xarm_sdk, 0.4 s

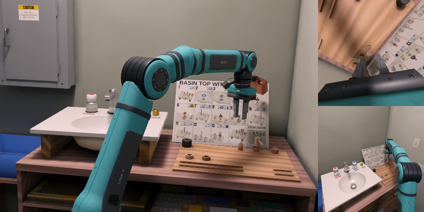R 639 -561 977, 2 -1 -100, 77 64 1, 32. Base. Camera -841 -192 1328, 98 -2 -21, -2 -100 3
arm.set_servo_cartesian([639.2, -561.4, 976.7, 179.5, 1.0, 129.5])
arm.set_gripper_position(246)
base.move(0.0, 0.0, 0.0)

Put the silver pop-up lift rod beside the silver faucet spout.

arm.set_servo_cartesian([634.8, -574.8, 956.8, 179.8, -0.3, 130.7])
